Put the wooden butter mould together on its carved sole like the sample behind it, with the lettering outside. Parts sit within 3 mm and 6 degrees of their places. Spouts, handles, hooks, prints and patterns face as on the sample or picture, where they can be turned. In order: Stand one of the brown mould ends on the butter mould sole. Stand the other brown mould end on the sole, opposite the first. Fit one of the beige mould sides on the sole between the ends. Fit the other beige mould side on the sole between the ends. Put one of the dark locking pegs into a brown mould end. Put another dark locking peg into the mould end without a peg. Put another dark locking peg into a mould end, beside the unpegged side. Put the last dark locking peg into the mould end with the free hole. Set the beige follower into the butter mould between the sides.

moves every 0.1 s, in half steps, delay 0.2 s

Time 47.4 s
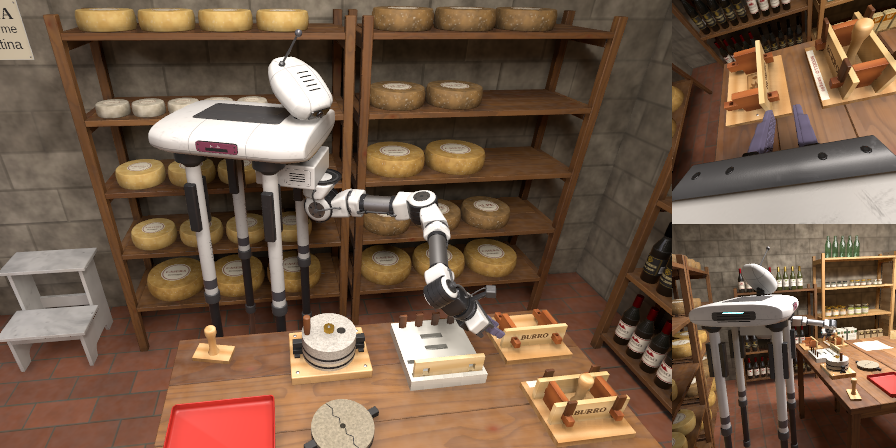C530 R607707462578562510512500401026e570657546

R398504453e462494441
R402514455e456486440
R424534465e462496451
R455558478
R483568493
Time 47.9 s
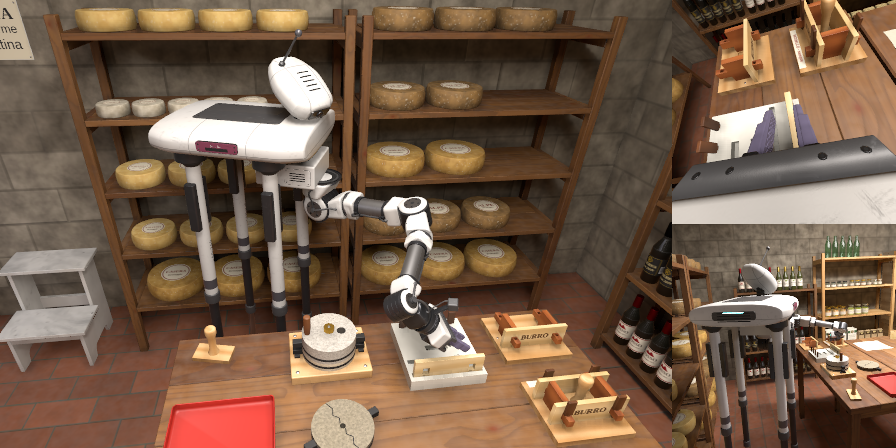C530 R583710451578562510512500401026e560655532

R497558500
R500536500
hold
hold
hold
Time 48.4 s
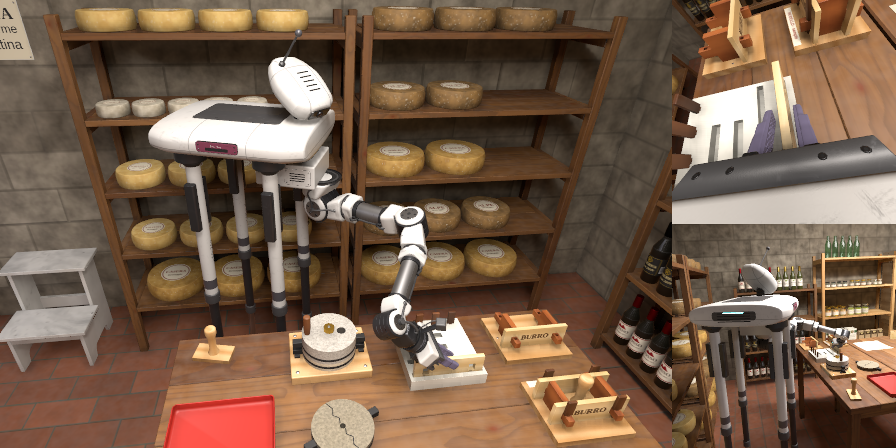C530 R580722451578562510513501401026e560662529

R500500500501500502474
hold
R500500500500500500500
hold
hold
hold
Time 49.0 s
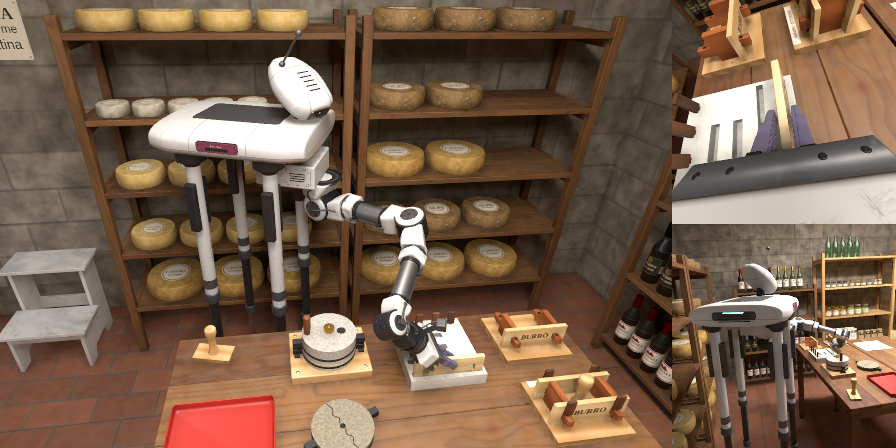C530 R580721451577563510512501401014e560662529

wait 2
R500478500
R500454500
R503420503
R512406511
R537418534
